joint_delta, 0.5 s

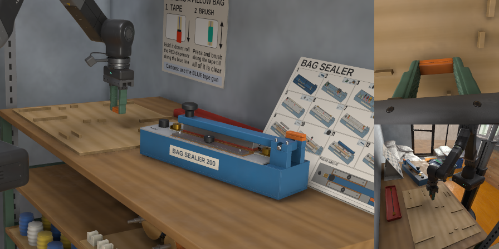R joints -13 50 80 0 50 29, 604 61 66, 0 0 -100, 27 96 0, 43. Torso joints 523. Base. Camera -607 -1275 461, 73 64 -24, 67 -75 4

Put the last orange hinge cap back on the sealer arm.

R600421518501563380490 B500500500
